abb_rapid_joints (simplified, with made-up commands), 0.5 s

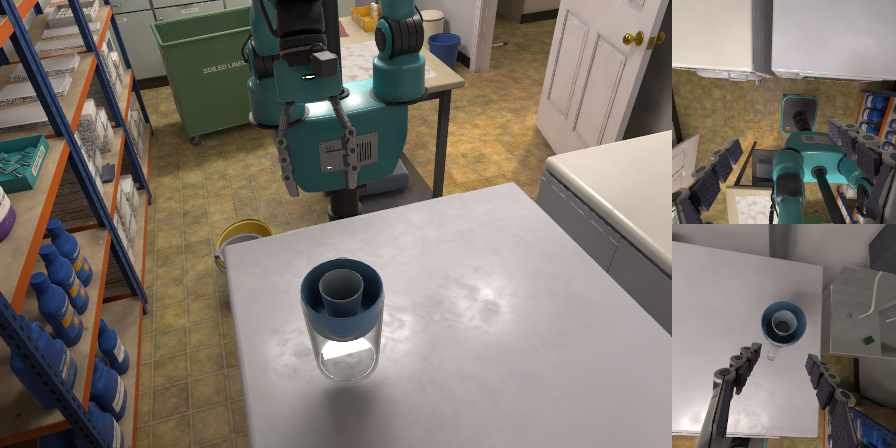R joints 2 30 90 -2 63 4, 751 -213 284, 45 -5 -89, -10 -99 0, 67. L joints 7 -8 68 0 90 9, 383 222 424, 0 0 -100, 28 -96 0, 116. Torso joints 356. Camera 1311 -319 664, -76 16 -63, 26 96 -7
T_ROB_R: MoveAbsJ [2.1,29.9,90.5,-2.1,63.0,4.1], v10, fine, tool0;
T_ROB_R: g_MoveTo 67.4;
T_ROB_L: MoveAbsJ [7.1,-8.4,68.3,0.0,90.0,8.9], v10, fine, tool0;
T_ROB_L: g_MoveTo 116.0;
Set_torso [356.3];

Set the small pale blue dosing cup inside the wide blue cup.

Stop;
